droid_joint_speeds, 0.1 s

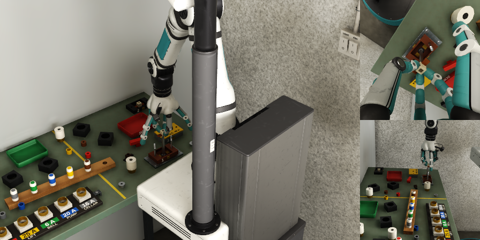R joints 19 12 133 0 35 0, 416 -124 117, 0 0 -100, 95 -33 0, 13, tips 0 -15 146, 89 -29 145, 9 12 146, -8 12 147, -89 -29 145. Torso joints 724. Base. Camera -748 928 1250, 59 -57 -57, -70 -71 -1

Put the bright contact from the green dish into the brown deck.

[-0.01, 0.04, -0.01, -0.01, -0.03, -0.03, 1.00, 0.000, 0.000, 0.000, 0.000, 0.000, 0.000, 0.000, 0.000, 0.000, 0.000, 0.000, 0.000, 0.000, 0.000, 0.000, 0.000, 0.000, 0.000, 0.00]
